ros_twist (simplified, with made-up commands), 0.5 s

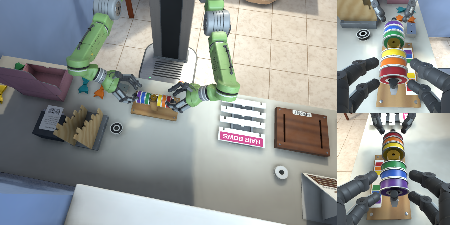R 604 -42 154, 1 79 -62, 100 0 1, 45, tips 19 -31 147, 18 30 147, -18 30 147, -18 -30 147. L 604 121 155, 0 -79 -61, -100 0 -1, 45, tips 18 31 147, 18 -30 147, -18 -30 147, -18 30 147. Base. Camera 997 173 1013, -36 -6 -93, -18 98 1

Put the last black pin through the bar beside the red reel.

right_twist: {linear: {x: 0.000, y: -0.063, z: 0.097}, angular: {x: 0.00, y: 0.00, z: 0.00}}
right_gripper: {position: 0.071}
right_thumb: {thumb_x: 0.000, thumb_y: -0.011, thumb_z: 0.000}
right_index: {index_x: 0.000, index_y: 0.013, index_z: 0.000}
right_middle: {middle_x: 0.000, middle_y: 0.012, middle_z: 0.000}
right_ring: {ring_x: 0.000, ring_y: -0.012, ring_z: 0.000}
left_twist: {linear: {x: 0.032, y: 0.055, z: 0.098}, angular: {x: 0.00, y: 0.00, z: 0.00}}
left_gripper: {position: 0.071}
left_thumb: {thumb_x: 0.000, thumb_y: 0.012, thumb_z: 0.000}
left_index: {index_x: 0.000, index_y: -0.012, index_z: 0.000}
left_middle: {middle_x: 0.000, middle_y: -0.012, middle_z: 0.000}
left_ring: {ring_x: 0.000, ring_y: 0.012, ring_z: 0.000}
cmd_vel: {linear: {x: 0.000, y: 0.000}, angular: {z: 0.000}}
